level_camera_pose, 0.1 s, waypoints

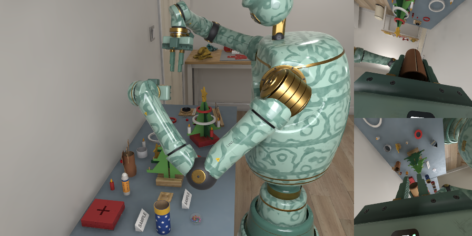R -16 314 1195, -10 96 -25, 93 0 -37, 21. L -73 365 1075, 19 30 94, -98 1 19, 45. Base. Camera 1484, -2 40 92, 100 4 0
R496578549490596475593500463021 L482591519519530594402501519045 B500500500

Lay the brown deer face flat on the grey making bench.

R504582560488597478588500452030 L482591519519530594402500520043
